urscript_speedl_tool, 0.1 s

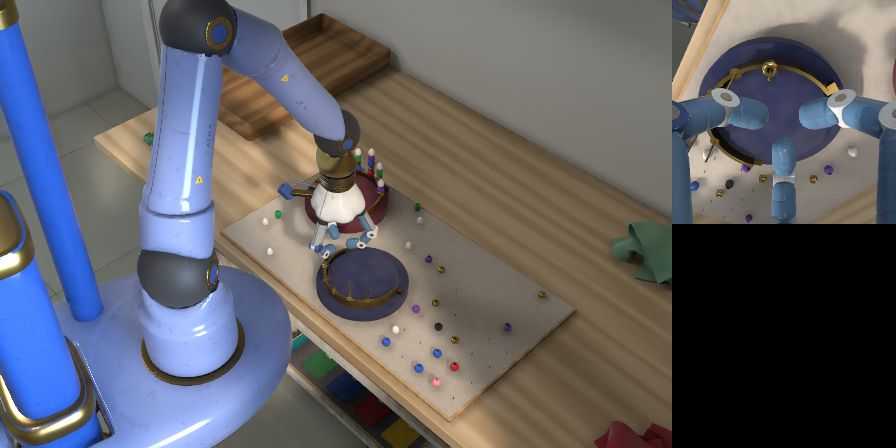R -6 1046 1067, 0 100 1, 65 -1 76, 25, tips 0 -21 132, 17 10 133, -18 10 132. Base. Camera 1141, -1 68 73, 100 1 0

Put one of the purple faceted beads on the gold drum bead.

speedl(in_tool([-0.123, 0.178, 0.050, 0.00, 0.00, 0.00]), a=5)
rq_move(210)
set_thumb([0.000, 0.000, 0.000])
set_index([0.000, 0.000, 0.000])
set_middle([0.000, 0.000, 0.000])
set_base([0.000, 0.000, 0.00])
